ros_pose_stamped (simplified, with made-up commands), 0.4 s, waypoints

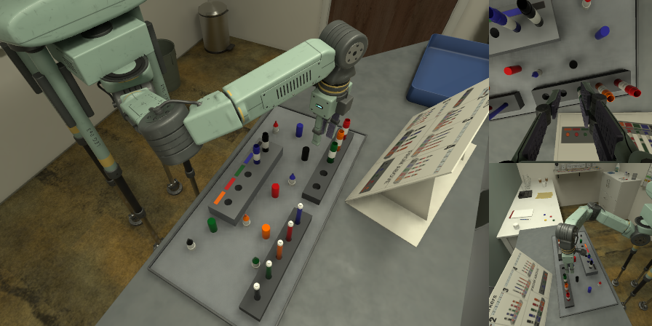R 690 241 145, -1 0 -100, 0 100 0, 32. Base. Camera 934 -261 707, -46 42 -78, 73 69 -5
pose: {position: {x: 0.6897, y: 0.2407, z: 0.1448}, orientation: {x: 0.001, y: -1.000, z: 0.000, w: 0.005}}
gripper: {position: 0.0316}
base: {forward: 0.0000, left: 0.0000, turn_left: 0.000}

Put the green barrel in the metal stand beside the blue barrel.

pose: {position: {x: 0.7185, y: 0.2686, z: 0.1297}, orientation: {x: 0.000, y: -1.000, z: 0.000, w: 0.000}}
base: {forward: -0.0005, left: -0.0004, turn_left: 0.000}
